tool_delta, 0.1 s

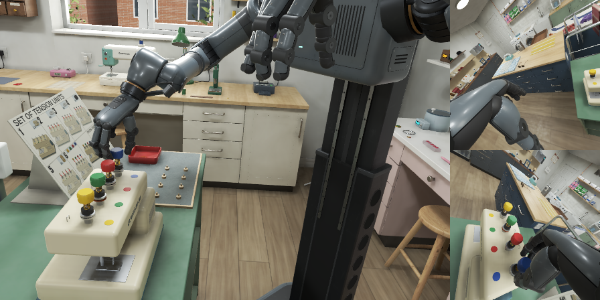R -238 348 755, -1 100 1, -69 0 -73, 36, tips 17 20 124, 26 73 125, 6 73 125, -13 40 66. L 83 55 394, 0 100 0, 78 0 62, 96, tips 17 13 122, 29 -106 123, 6 -107 125, -18 -107 121. Camera 597, 2 40 92, 100 -6 0

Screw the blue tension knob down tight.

R499500499499501447499t500499500i500500500m500500500r500500500 L500500500500500500500
